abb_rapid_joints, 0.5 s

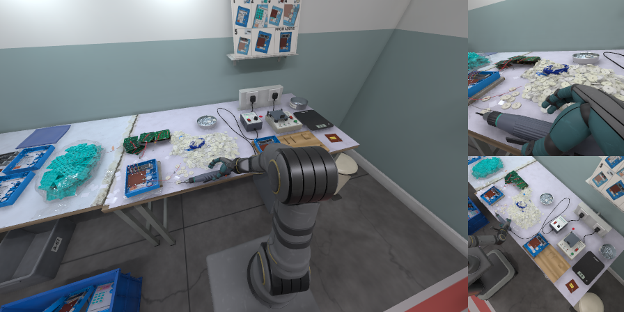R joints 11 10 0 131 94 46 -70, 459 95 38, -1 77 -64, 100 1 0, 58, tips 13 4 105, 20 74 105, 5 74 105. Torso joints 339. Base. Head -17 45. Camera 17 135 574, 68 -21 -71, -29 -96 0
MoveAbsJ [10.9,10.3,-0.3,131.2,93.6,46.4,-70.2], vmax, fine, tool0;
g_MoveTo 57.8;
Set_thumb [13.1,3.9,104.8];
Set_index [20.0,74.1,105.2];
Set_middle [5.3,74.5,105.1];
Set_torso [338.8];
Set_base [0.0,0.0,0.0];
Set_head [-17.1,45.1];

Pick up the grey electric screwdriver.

MoveAbsJ [11.0,13.6,-0.1,131.5,97.2,46.6,-75.3], vmax, fine, tool0;
g_MoveTo 57.3;
Set_thumb [13.1,4.8,104.8];
Set_index [20.0,72.7,105.2];
Set_middle [5.2,73.1,105.1];
Set_base [0.0,0.2,0.0];
